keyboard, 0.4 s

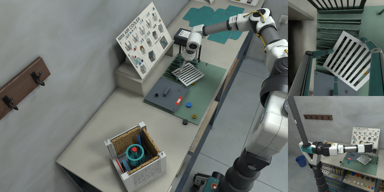R 183 1162 1172, -16 96 24, 54 29 -79, 131, tips 0 -17 200, 87 50 198, -86 50 198. Base. Camera 1217, -5 78 63, 100 7 0

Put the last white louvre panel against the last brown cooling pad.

> d1 r3 s1 x15
